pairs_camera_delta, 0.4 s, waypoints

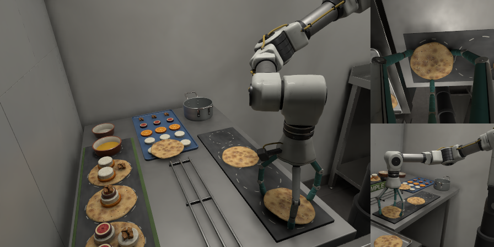R 259 201 613, 9 89 45, 26 -46 85, 114, tips 0 -65 199, 56 30 200, -53 30 199. Base. Camera 499, -7 -89 -45

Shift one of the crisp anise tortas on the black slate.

position x=+0 y=+0 z=+0 rotation rx=-0.1 ry=+0.0 rz=+0.1 grip=+21 thumb thumb_x=+0 thumb_y=-11 thumb_z=+0 index index_x=+9 index_y=+7 index_z=+0 middle middle_x=-15 middle_y=+9 middle_z=+0 | base forward=+0 left=+0 turn_left=+0.0
